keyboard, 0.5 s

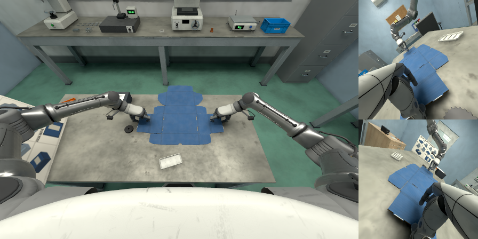R 248 655 419, -13 99 1, -99 -13 1, 32, tips 14 16 123, 17 81 123, 6 47 80, -11 43 71. L -235 655 421, 14 99 1, -99 14 0, 32, tips 14 -15 124, 17 -81 123, 7 -47 80, -11 -43 71. Base. Head 0 56. Camera 676, 0 83 56, 100 0 0

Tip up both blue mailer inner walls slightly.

R> a12 r35 j9 x16 thumb 1 5 -2 L> d12 r35 s1 l9 x17 thumb 1 -4 -1
